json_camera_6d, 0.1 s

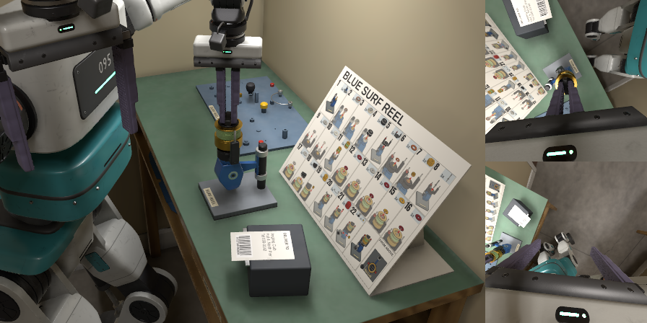R -204 -28 660, -1 82 57, -78 35 -52, 128. L -29 -95 1093, -1 82 57, -100 -4 3, 12. Base. Camera 757, 1 -83 -56
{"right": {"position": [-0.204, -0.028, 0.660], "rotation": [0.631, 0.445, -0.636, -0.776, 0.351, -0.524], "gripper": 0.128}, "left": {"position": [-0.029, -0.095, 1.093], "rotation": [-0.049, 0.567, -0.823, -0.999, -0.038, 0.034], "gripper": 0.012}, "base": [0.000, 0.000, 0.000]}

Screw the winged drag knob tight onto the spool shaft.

{"right": {"position": [-0.204, -0.027, 0.660], "rotation": [0.631, 0.445, -0.636, -0.776, 0.350, -0.524], "gripper": 0.128}, "left": {"position": [-0.028, -0.095, 1.093], "rotation": [-0.467, 0.497, -0.731, -0.884, -0.272, 0.379], "gripper": 0.000}, "base": [0.000, 0.000, 0.000]}
